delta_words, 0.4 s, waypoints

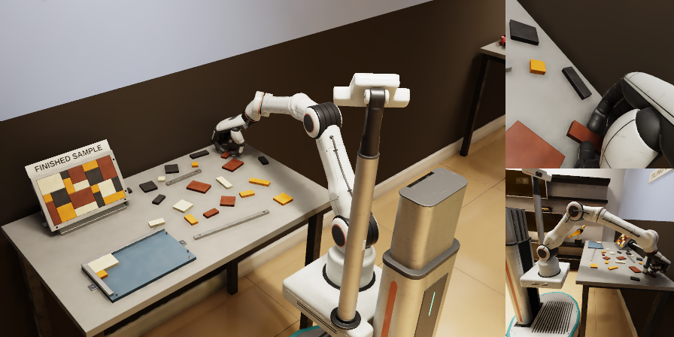R -87 1130 1981, -4 100 3, -88 -5 48, 8, tips 24 44 155, 26 84 157, 9 62 96, -14 57 85, -30 57 77. Base. Camera 1982, 1 52 86, 100 -2 0

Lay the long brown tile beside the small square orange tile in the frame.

R up 4 tipaway 0 close 8t501511496i502490496m500500495r499501496l500502496 B500500500
